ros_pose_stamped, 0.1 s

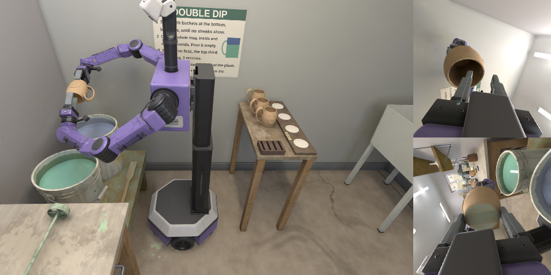R 594 -200 1049, -10 97 -24, 4 -24 -97, 80. L 581 -53 1042, 7 -83 55, -6 55 84, 44. Base. Camera -43 1076 1629, -7 -80 -60, -100 5 5
right_pose: {position: {x: 0.5943, y: -0.1996, z: 1.0492}, orientation: {x: -0.785, y: -0.047, z: 0.027, w: 0.617}}
right_gripper: {position: 0.0795}
left_pose: {position: {x: 0.5810, y: -0.0527, z: 1.0418}, orientation: {x: 0.475, y: 0.019, z: 0.042, w: 0.879}}
left_gripper: {position: 0.0440}
base: {forward: 0.0000, left: 0.0000, turn_left: 0.000}

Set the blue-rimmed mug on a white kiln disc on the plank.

right_pose: {position: {x: 0.5937, y: -0.2007, z: 1.0497}, orientation: {x: -0.783, y: -0.047, z: 0.027, w: 0.620}}
right_gripper: {position: 0.0694}
left_pose: {position: {x: 0.5833, y: -0.0824, z: 1.0602}, orientation: {x: 0.476, y: 0.017, z: 0.041, w: 0.878}}
